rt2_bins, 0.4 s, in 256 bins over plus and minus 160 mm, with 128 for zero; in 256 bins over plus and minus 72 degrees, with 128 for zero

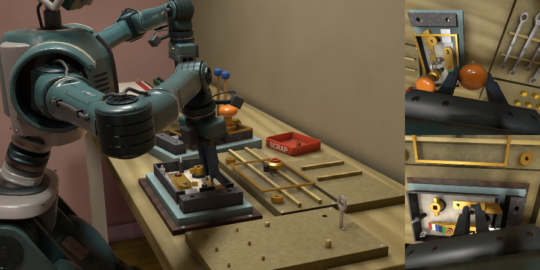R 352 -222 51, 16 8 -98, 45 -89 0, 12. L 340 232 148, 0 0 -100, -20 98 0, 51. Base. Camera 201 -1373 460, 11 96 -27, 99 -13 -3

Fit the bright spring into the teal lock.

0 128 128 121 128 128 128 255 128 128 128 128 128 128 160 128 128 128
